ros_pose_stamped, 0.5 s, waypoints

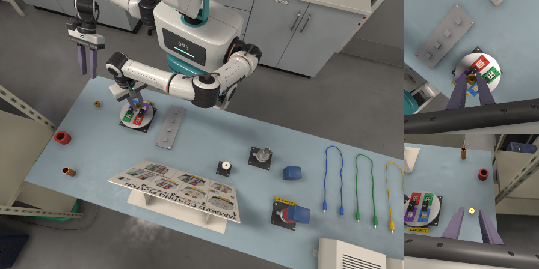R 412 -318 190, 57 10 -82, 17 -98 0, 38. L 399 -81 118, -1 1 -100, 93 -36 -1, 24. Base. Camera 676 383 910, -36 -18 -92, -53 85 4
right_pose: {position: {x: 0.4118, y: -0.3178, z: 0.1896}, orientation: {x: -0.950, y: -0.083, z: -0.300, w: 0.027}}
right_gripper: {position: 0.0375}
left_pose: {position: {x: 0.3990, y: -0.0810, z: 0.1178}, orientation: {x: -0.825, y: -0.566, z: 0.001, w: 0.004}}
left_gripper: {position: 0.0236}
base: {forward: 0.0000, left: 0.0000, turn_left: 0.000}

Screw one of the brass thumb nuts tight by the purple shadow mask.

right_pose: {position: {x: 0.4118, y: -0.3174, z: 0.1899}, orientation: {x: -0.950, y: -0.083, z: -0.300, w: 0.028}}
left_pose: {position: {x: 0.3999, y: -0.0825, z: 0.0950}, orientation: {x: -0.825, y: -0.565, z: 0.001, w: 0.001}}
left_gripper: {position: 0.0000}
base: {forward: 0.0000, left: 0.0001, turn_left: 0.000}
